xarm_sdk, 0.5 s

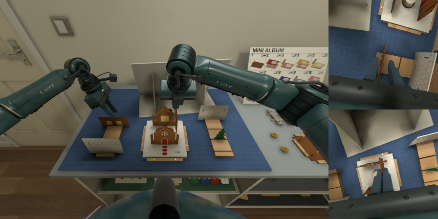R 491 -43 172, 34 -1 -94, -1 -100 1, 2. L 520 217 104, -4 -34 -94, -100 1 5, 24. Base. Head 0 43. Camera 112 0 502, 73 0 -68, 0 -100 0
right.set_servo_cartesian([491.4, -43.1, 171.7, 179.3, -19.9, -0.3])
right.set_gripper_position(14)
left.set_servo_cartesian([520.2, 216.7, 104.5, 177.3, -19.8, -89.4])
left.set_gripper_position(188)
base.move(0.0, 0.0, 0.0)
head.move(0.0, 43.0)

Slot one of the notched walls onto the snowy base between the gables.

right.set_servo_cartesian([492.6, -44.6, 156.5, 179.9, -19.5, -0.4])
right.set_gripper_position(3)
left.set_servo_cartesian([520.2, 216.4, 104.8, 177.3, -19.8, -89.4])
base.move(0.0, -0.1, 0.0)
head.move(0.1, 42.9)
